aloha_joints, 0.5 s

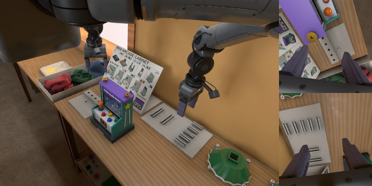R joints 94 55 -125 111 -60 -8 54, 404 -308 262, 0 0 -100, -100 0 0, 68. L joints 98 26 -126 134 -60 -17 -115, 276 134 292, 0 0 -100, -80 60 0, 70. Torso joints 711. Base. Camera -122 -534 728, 58 55 -60, 71 -70 6
[1.709, 0.445, -2.201, 2.336, -1.053, -0.288, -2.008, 0.75, 1.648, 0.952, -2.174, 1.941, -1.042, -0.145, 0.937, 0.72, 0.711, 0.000, 0.000, 0.000]

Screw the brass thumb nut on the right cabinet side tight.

[1.631, 1.006, -2.169, 2.423, -1.170, -0.376, -2.159, 0.75, 1.647, 0.950, -2.175, 1.939, -1.042, -0.146, 0.937, 0.72, 0.711, 0.000, 0.000, 0.000]
